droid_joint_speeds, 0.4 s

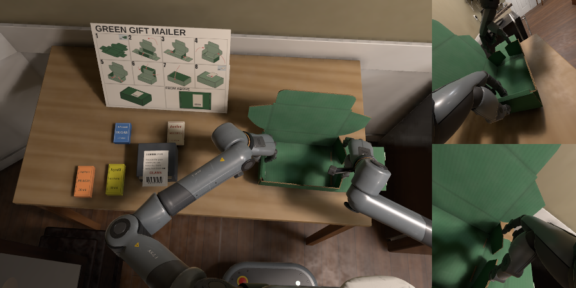R joints 20 53 -48 129 14 -86 78, 497 -166 89, 1 1 -100, 97 -24 0, 56, tips 16 -4 123, 28 94 124, 6 44 75, -13 40 67. L joints 32 54 -46 115 74 -57 -22, 503 89 63, 0 -1 -100, -27 96 -1, 0, tips 17 -37 122, 25 -60 124, 6 -45 63, -14 -43 56. Torso joints 661. Base. Camera 124 204 1213, 35 2 -94, 3 -100 -2

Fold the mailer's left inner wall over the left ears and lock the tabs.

[-0.01, 0.00, 0.00, -0.01, -0.01, 0.02, 0.00, 0.64, 0.000, 0.030, 0.002, -0.004, -0.032, 0.001, 0.000, 0.000, -0.005, 0.000, 0.000, -0.003, 0.00, 0.00, 0.00, 0.00, 0.00, 0.00, 0.00, 1.00, -0.004, 0.001, 0.001, 0.000, 0.000, 0.000, 0.000, 0.000, 0.000, 0.000, 0.000, 0.000, 0.000, 0.000, 0.000, 0.000]
